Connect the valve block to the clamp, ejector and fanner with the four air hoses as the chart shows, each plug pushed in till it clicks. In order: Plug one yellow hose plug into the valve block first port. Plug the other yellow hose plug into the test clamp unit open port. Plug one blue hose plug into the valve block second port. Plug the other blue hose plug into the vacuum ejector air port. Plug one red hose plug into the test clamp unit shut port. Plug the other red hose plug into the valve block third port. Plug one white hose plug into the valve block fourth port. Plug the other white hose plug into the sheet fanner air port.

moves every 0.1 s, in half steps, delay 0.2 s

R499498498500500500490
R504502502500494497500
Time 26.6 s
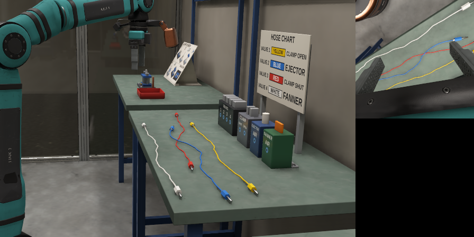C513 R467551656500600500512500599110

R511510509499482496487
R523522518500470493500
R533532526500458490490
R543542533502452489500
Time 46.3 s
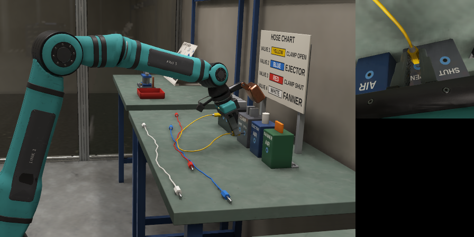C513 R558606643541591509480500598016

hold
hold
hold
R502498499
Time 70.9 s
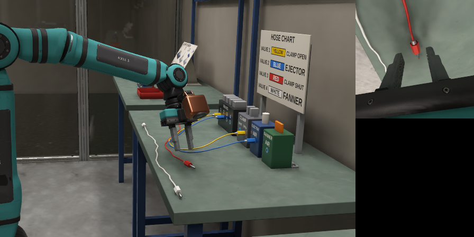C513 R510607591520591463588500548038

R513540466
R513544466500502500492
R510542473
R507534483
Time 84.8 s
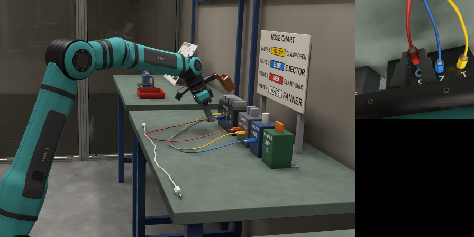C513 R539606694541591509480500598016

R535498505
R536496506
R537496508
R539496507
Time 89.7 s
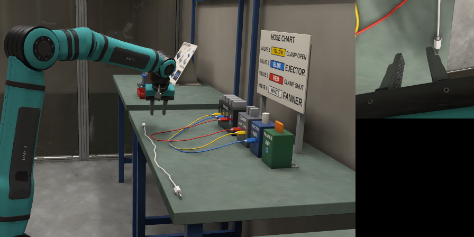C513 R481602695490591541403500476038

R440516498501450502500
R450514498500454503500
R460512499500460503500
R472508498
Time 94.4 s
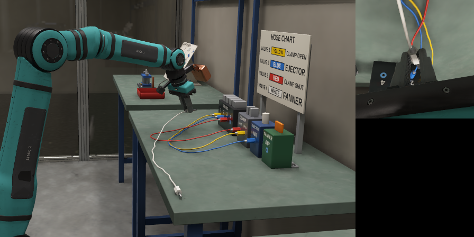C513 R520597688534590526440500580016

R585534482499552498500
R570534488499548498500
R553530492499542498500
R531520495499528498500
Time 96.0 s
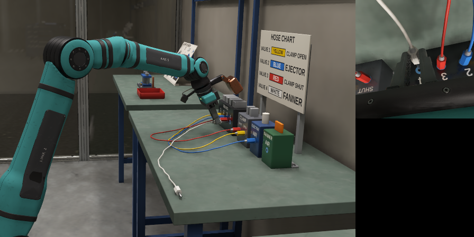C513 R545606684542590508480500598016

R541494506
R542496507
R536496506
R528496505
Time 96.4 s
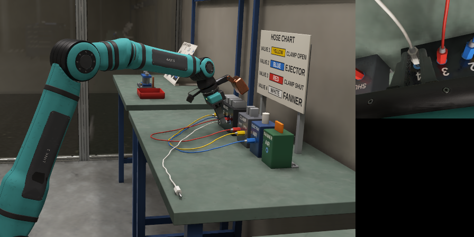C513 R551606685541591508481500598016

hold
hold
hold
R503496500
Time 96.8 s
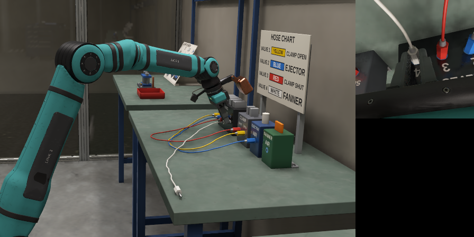C513 R553606685541591508481500598016

R497496500
R496496501
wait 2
R497496500502500499516
hold
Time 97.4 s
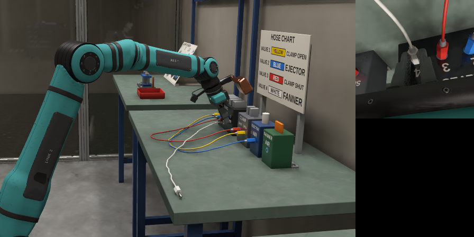C513 R553606685541591508480500598016

hold
hold
R495492496
R486472490
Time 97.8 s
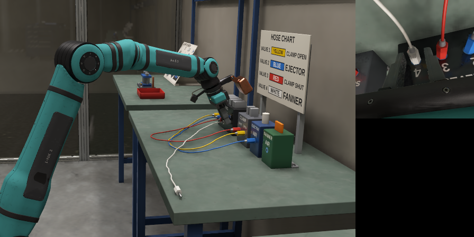C513 R553606685541591509480500598032

R473450480500502500500
R457436449500510500503
R444434417500520500500
R438448384500532500500
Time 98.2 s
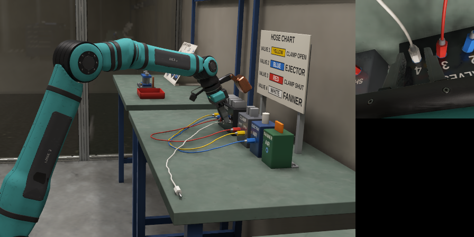C513 R551602684542591509481500598032

R437462366500540500500
R441476353500544500500
R445486348499546498500
R445492345498546501500
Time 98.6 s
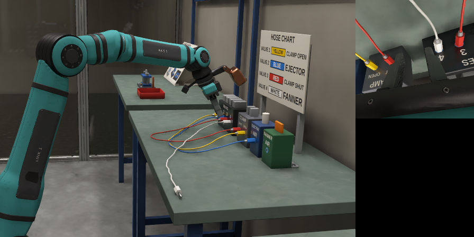C513 R543595670542590503494499600035

R445498345498546501503
R447502344498548501500
R448506343498548501500
R448508343498548501500
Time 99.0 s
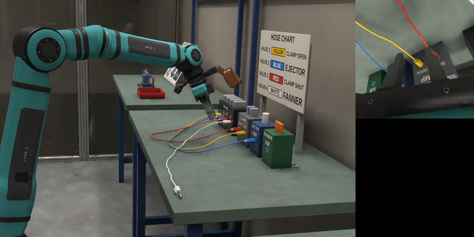C513 R535594643542590492522499598038

R451508344498548501500
R451510344498546501500
R451512344498546501500
R451514344497546500500
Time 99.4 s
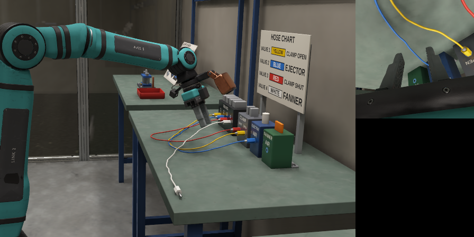C513 R527595619538591482546499589038

R451514344497548500500
R451516344497548500500
R452516345498548501500
R454518344498548501500
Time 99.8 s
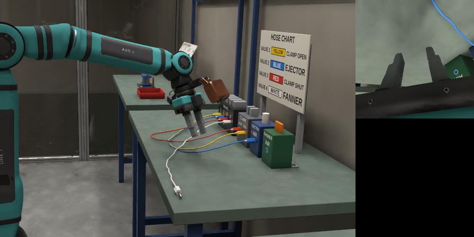C513 R521597598533591474564499577038

R454518344498546501500
R452520345498546501500
R452520345498546501500
R453522350498548501500
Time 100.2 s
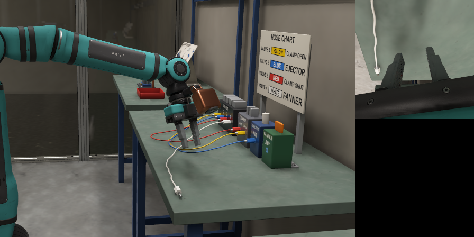C513 R514601571524591465583499556038

R455522353498548501500
R462522373498544501500
R466518397498538501500
R477512433
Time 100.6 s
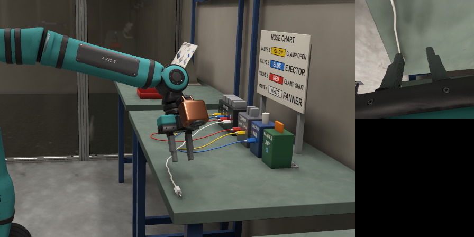C513 R508604550516591461593499536038

R486504463497514500500
hold
hold
R499498498500500500500
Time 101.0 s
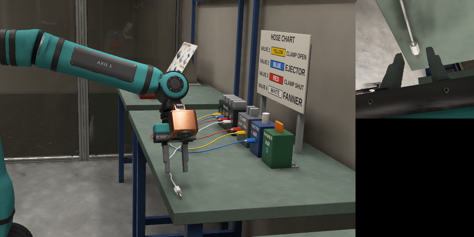C513 R504606537509591459598500520038

hold
hold
R501512487
R503526476
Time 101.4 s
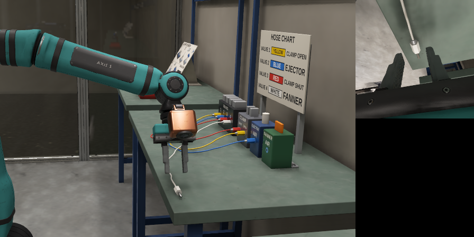C513 R504606537509591459598500520038

R506542467
R506546467500498500492
R503544473
R501536480
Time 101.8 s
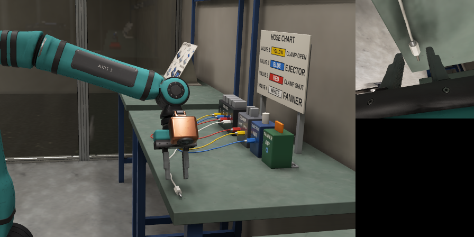C513 R505612532508591459598500520038

R500524490
hold
hold
R497500500500500500470
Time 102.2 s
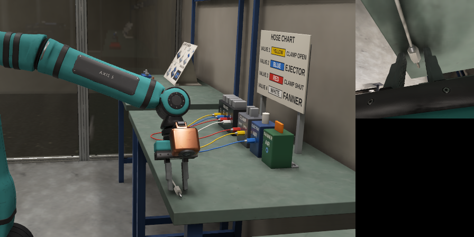C513 R505616530509591459598500520030

hold
hold
hold
hold
hold
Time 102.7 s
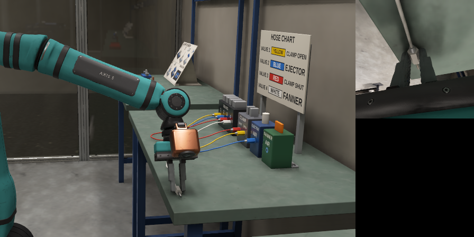C513 R505617530509591459598500520016

hold
hold
R498500501
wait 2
R501484504500490500500
R505468507500478500500
R510446515500466500500
R520434525500458500500
R532428541499452498500
R545430557500450497500
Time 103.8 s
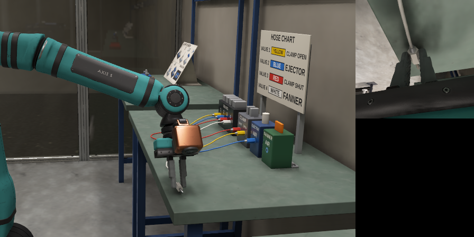C513 R506614531512591460596500529016

R554438570500450497500
R560448578502450499500
R564460584500450500500
R567468588500450500500
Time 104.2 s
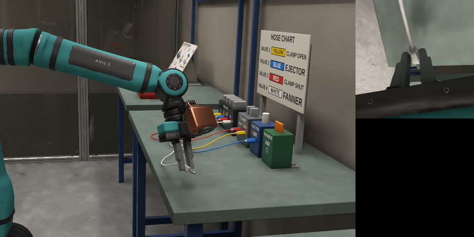C513 R513602540524590464583500556016

R569476588502450499500
R571484590502450499500
R569490588502450499500
R572494589502450499500
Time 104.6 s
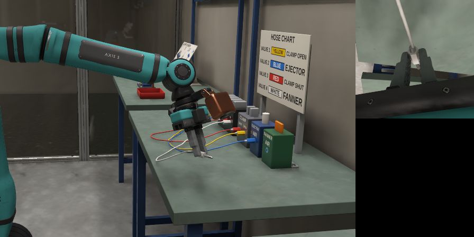C513 R524597554532591472565501576016

R572500589502450499500
R574502587502450499500
R574510585502448499500
R575514582502448499500
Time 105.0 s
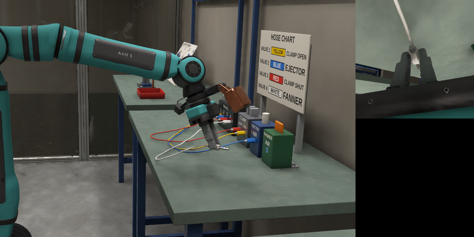C513 R533596566537591480545501589016

R575520579502450499500
R577524575502450499500
R573530566502450499500
R567534553502450499500
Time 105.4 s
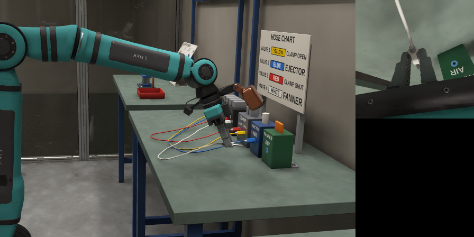C513 R547599581541591493516501599016

R554532538502454499500
R542528524502460499500
R526518513502474499500
R512510506502486499500
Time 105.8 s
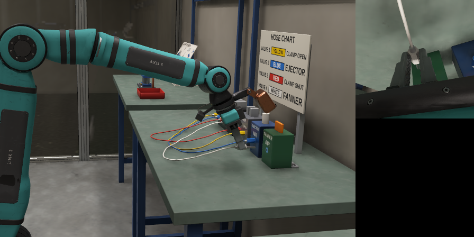C513 R557604590542591504489501599016

R504502502
hold
hold
hold
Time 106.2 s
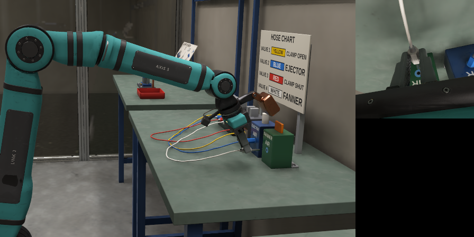C513 R560606591542590508481500598016

hold
hold
R498496497
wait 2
R507496493501496502500
R516496491501494502500
R526496492
R530496498
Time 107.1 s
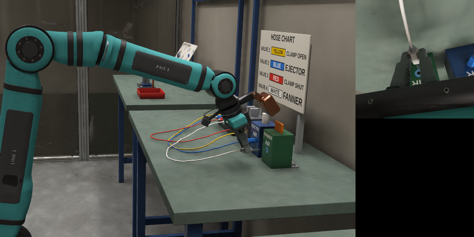C513 R560606591542591508480500598016

R532496504
R535496507
R539498507
R541496506
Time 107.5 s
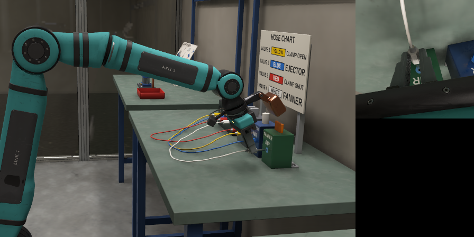C513 R564606590541591509478500598016

R538496505
R535496505
R530496504
hold
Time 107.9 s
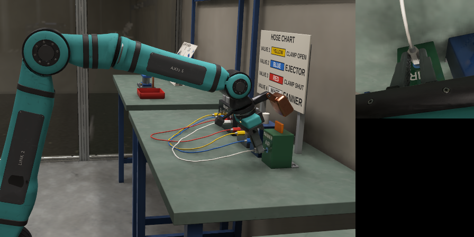C513 R570606592540591509478500598016

hold
hold
R502496499
R495496496
hold
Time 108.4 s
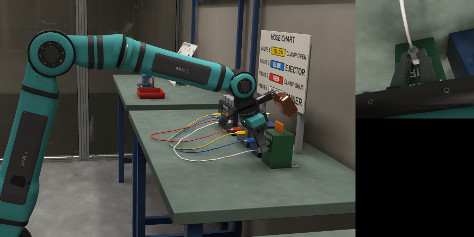C513 R573606592539592509478499598016

hold
hold
R495494496500500500516
hold
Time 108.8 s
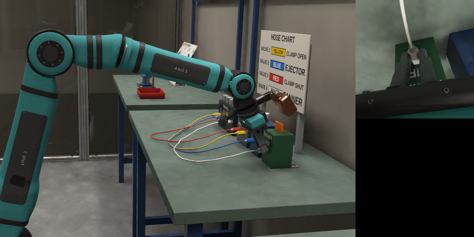C513 R573606592541591510478500598016

hold
hold
R497494500
R490476497
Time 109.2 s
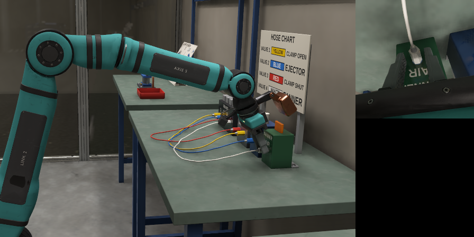C513 R572606592540591510478500598032

R479454495
R463426492
R446406489500500500523
R431396485
R417394483
